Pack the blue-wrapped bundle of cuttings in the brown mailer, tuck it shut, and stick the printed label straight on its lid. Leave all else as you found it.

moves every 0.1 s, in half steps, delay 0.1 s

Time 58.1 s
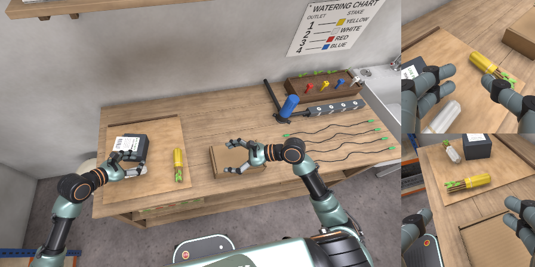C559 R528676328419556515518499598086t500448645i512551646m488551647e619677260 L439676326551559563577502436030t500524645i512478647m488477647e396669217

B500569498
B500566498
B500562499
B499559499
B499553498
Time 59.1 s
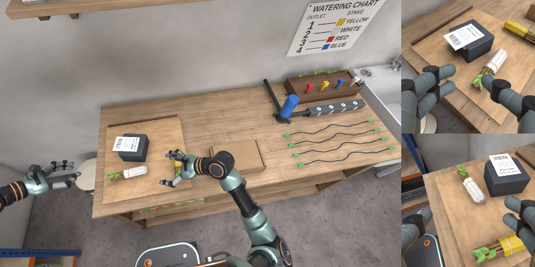C559 R472676317419556516518498598086t500448645i512551646m488551647e559677247 L383676316552558563576502435030t500524645i512478647m488477647e336669207

hold
hold
hold
hold
hold
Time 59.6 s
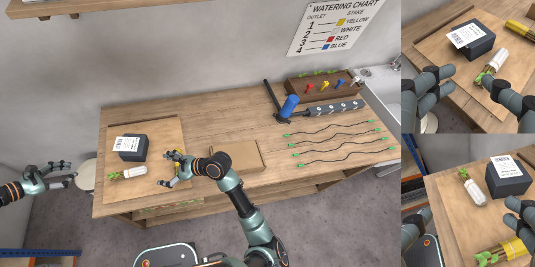C559 R470676317419556516518499598086t500448645i512551646m488551647e556677246 L382676315551559563576502436030t500524645i512478647m488477647e333669206

hold
L500500504506504503500
L505502511511510507500
L508506523521518512500
L509508531530526517500
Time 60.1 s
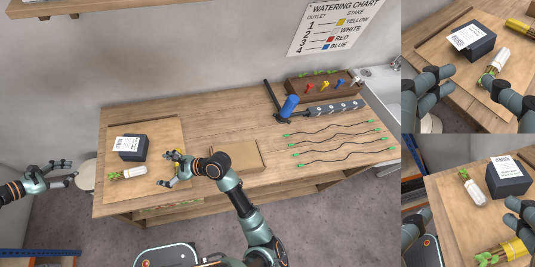C559 R470676317419556516518499598086t500448645i512551646m488551647e556677247 L382677317553557563573509432030t500524645i512478647m488477647e335671207

L508512539536530520500
L507514543538532522500
L509514543540534522500
L509512543542534523500
L507512543542534525500
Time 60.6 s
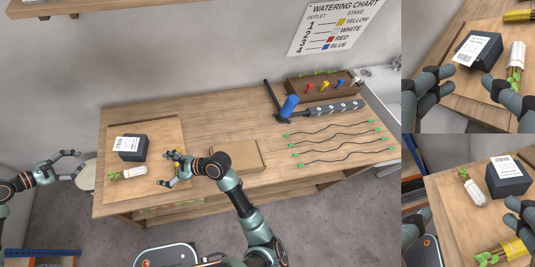C559 R470676317419556516518499598086t500448645i512551646m488551647e556677247 L384681329562546564546545423030t500524645i512478647m488477647e347681216

L507514545542536525500
L509514545540534524500
L509514545540534524500
L509512545542534525500
L509512543542534523500
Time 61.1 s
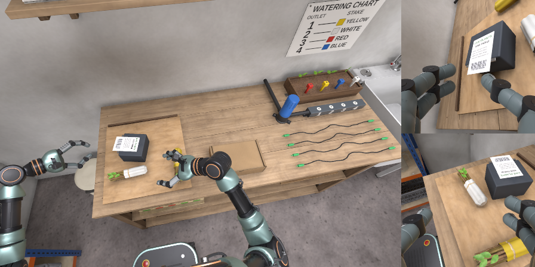C559 R470676317419556516518499598086t500448645i512551646m488551647e556677247 L387684342573537558509578438030t500524645i512478647m488477647e357684230

L507512543540534522500
L507512543540534524500
L508510541538532522500
L508510537532528520500
L505506527525520515500
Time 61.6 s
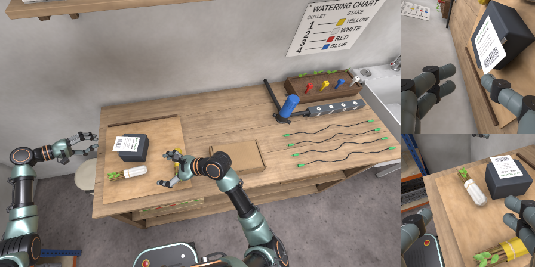C559 R470676317419556516518499598086t500448645i512551646m488551647e556677246 L389688353582534546477593472030t500524645i512478647m488477647e362679249

L502502516517512512500
hold
L500498500502502502500
hold
hold
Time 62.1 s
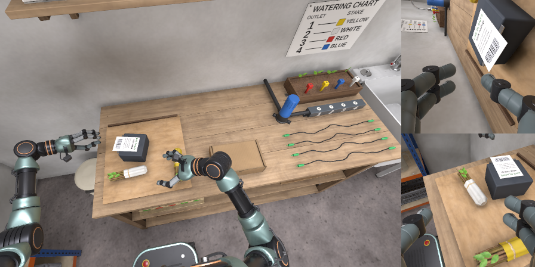C559 R470676317419556516518499598086t500448645i512551646m488551647e556677246 L390689357584535542469594484030t500524645i512478647m488477647e364675256

Rt500505500i500495501m500496500 L500512498500498500500t500496500i500504500m500504500
Rt500513500i500487501m500488500 L504528500i500505500m500505500
Rt500512500i500487500 L508546503500496500500t500496500i500505500m500505500
Ri500488500m500488500 L512556505t500496500i500505500m500505500
Rt500504500i500488500m500488500 L521556506t500496500i500505500m500505500
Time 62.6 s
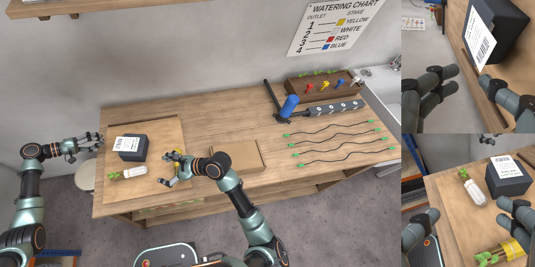C559 R470676317419556516518499598064t500459645i512540647m488541647e556677246 L391697358583535544469594483021t500520645i512482647m488481647e365675256

Rt500505500i500488500m500488500 L529546507500498500500t500496500i500505500m500505500
Rt500511500i500488500m500488500 L533530508t500496500i500505500m500505500
Rt500512500i500487500m500487500 L536520506t500496500i500505500m500505500
Rt500512500i500487500m500487500 L534510506t500496500i500505500m500505500
Rt500512500i500494500m500489500 L534504504t500496500i500505500m500505500
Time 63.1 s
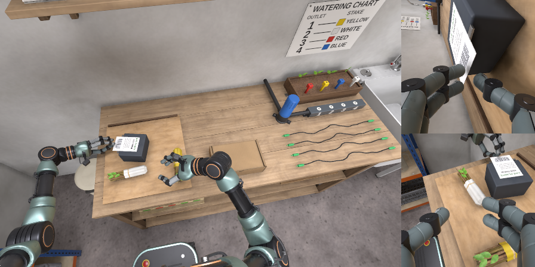C559 R470676317419556516518499598036t500470646i512523647m488524647e556677246 L399707360583535545470594483009t500514645i512489647m488488647e371676257

Rt500512500i500494500m500494500 L526502503t500496500i500505500m500506500
Rt500502499i500497499m500497499 L518500502t500496501i500501500m500506500
Rt500504498i500493498m500495498 Lt500496500m500501499
Rt500501500i500499500m500498500 L504502498t500495500
Rt500506499i500498499m500497499 L504498498502500502500t500498499i500503499m500504499
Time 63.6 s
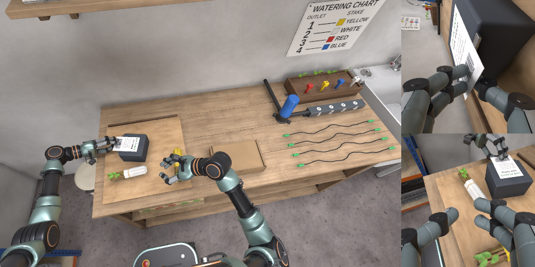C559 R470676317419556516518499598016t500481644i512514646m488514646e556677246 L404707361582535545470594483000t500509646i512492647m488492647e375676258

Rt500507499i500497499m500496499 L504492498504500502500t500496498i500506498m500507498
Rt500501501i500501501m500501501 L506484499506502503500t500493496i500509497m500510497
Rt500499500i500500501m500500501 L506478497506502503500t500491495i500507497m500508497
Rt500498501i500502501m500503501 L508476497508502505500i500505498
L508474497510502505500
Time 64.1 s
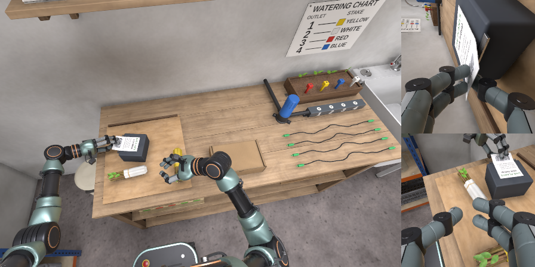C559 R470676317419556516518499598012t500485645i512514647m488513647e556677246 L405704361582535546467593487000t500508645i512495646m488494647e375677257

L510472497510502505500t500492497i500503499m500508497
L510470497510502505500
L508470497510502505500
L504470496510502505500i500505498
L502466496508502505500
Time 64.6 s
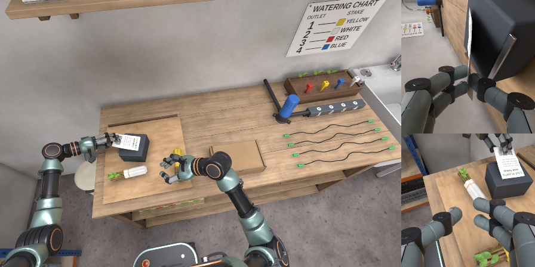C559 R470676317419556516518499598013t500484645i512514647m488514647e556677246 L407697361581535547462592496000t500508645i512494647m488495647e377679256

L498460498508502503500
L494454499506502503500
L490454497
L490460497
L492474497
